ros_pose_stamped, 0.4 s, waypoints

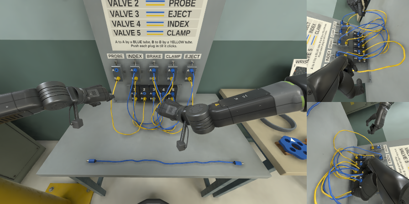R 479 -69 158, 61 -16 -77, 40 91 13, 13, tips 17 27 106, 17 67 108, 6 43 74, -10 40 66, -21 39 60. L 525 249 197, 55 24 -80, -50 86 -9, 13, tips 17 -27 106, 17 -67 108, 6 -44 74, -10 -40 66, -21 -39 60. Base. Head 0 38. Camera 111 1 561, 75 0 -66, 0 -100 0
right_pose: {position: {x: 0.4788, y: -0.0686, z: 0.1584}, orientation: {x: 0.216, y: 0.917, z: -0.006, w: 0.335}}
right_gripper: {position: 0.0128}
right_thumb: {thumb_x: 0.0172, thumb_y: 0.0275, thumb_z: 0.1062}
right_index: {index_x: 0.0172, index_y: 0.0672, index_z: 0.1078}
right_middle: {middle_x: 0.0064, middle_y: 0.0433, middle_z: 0.0740}
right_ring: {ring_x: -0.0101, ring_y: 0.0399, ring_z: 0.0664}
right_little: {little_x: -0.0211, little_y: 0.0387, little_z: 0.0598}
left_pose: {position: {x: 0.5247, y: 0.2490, z: 0.1971}, orientation: {x: -0.258, y: 0.913, z: 0.040, w: 0.314}}
left_gripper: {position: 0.0134}
left_thumb: {thumb_x: 0.0172, thumb_y: -0.0268, thumb_z: 0.1064}
left_index: {index_x: 0.0172, index_y: -0.0668, index_z: 0.1079}
left_middle: {middle_x: 0.0062, middle_y: -0.0436, middle_z: 0.0742}
left_ring: {ring_x: -0.0100, ring_y: -0.0404, ring_z: 0.0661}
left_little: {little_x: -0.0214, little_y: -0.0391, little_z: 0.0598}
base: {forward: 0.0000, left: 0.0000, turn_left: 0.000}
head: {pan: 0.001, tilt: 0.656}

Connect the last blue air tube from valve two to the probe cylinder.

right_pose: {position: {x: 0.4384, y: -0.1933, z: 0.1302}, orientation: {x: 0.402, y: 0.849, z: -0.115, w: 0.322}}
right_gripper: {position: 0.0134}
right_thumb: {thumb_x: 0.0172, thumb_y: 0.0274, thumb_z: 0.1063}
right_index: {index_x: 0.0171, index_y: 0.0669, index_z: 0.1077}
right_middle: {middle_x: 0.0064, middle_y: 0.0437, middle_z: 0.0738}
right_ring: {ring_x: -0.0101, ring_y: 0.0400, ring_z: 0.0663}
right_little: {little_x: -0.0208, little_y: 0.0386, little_z: 0.0599}
left_pose: {position: {x: 0.4677, y: 0.2674, z: 0.1537}, orientation: {x: -0.409, y: 0.848, z: 0.129, w: 0.310}}
left_gripper: {position: 0.0133}
left_thumb: {thumb_x: 0.0171, thumb_y: -0.0270, thumb_z: 0.1063}
left_index: {index_x: 0.0172, index_y: -0.0665, index_z: 0.1077}
left_middle: {middle_x: 0.0062, middle_y: -0.0437, middle_z: 0.0743}
left_ring: {ring_x: -0.0101, ring_y: -0.0405, ring_z: 0.0657}
left_little: {little_x: -0.0212, little_y: -0.0395, little_z: 0.0600}
base: {forward: -0.0001, left: -0.0001, turn_left: 0.000}
